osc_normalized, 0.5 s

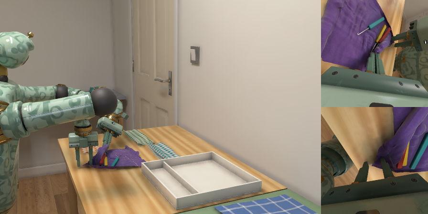R 413 -15 20, -1 0 -100, 99 -17 -1, 36. L 529 99 40, -39 -64 -67, -83 -8 56, 2. Base. Camera 189 -1307 521, 39 90 -21, 92 -40 -1

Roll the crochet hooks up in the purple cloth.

[0.009, -0.001, -0.021, 0.000, 0.000, 0.000, 0.40, 0.000, 0.000, 0.000, 0.000, 0.000, 0.000, 0.93, 0.000, 0.000, 0.000]
